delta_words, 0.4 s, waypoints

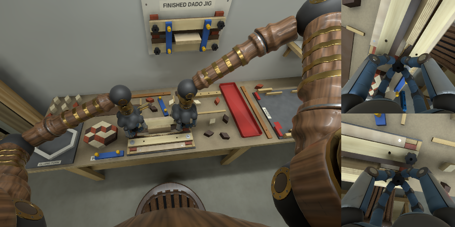R 69 704 396, 0 100 0, 89 0 -45, 29, tips 0 -25 177, 25 -1 178, 1 24 178, -24 0 178. L -197 704 363, -1 100 -1, 97 1 -23, 29, tips 0 24 178, 24 0 178, 0 -25 178, -25 0 178. Base. Camera 786, 0 83 55, 100 0 0

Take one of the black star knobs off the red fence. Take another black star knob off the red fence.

R left 27 up 1 away 41 cw 17 close 15t500507497i487500494m501489495r511500495 L right 19 down 1 away 55 cw 9 tipright 1 close 15t500492496i490500495m499513494r513499493 B500500500
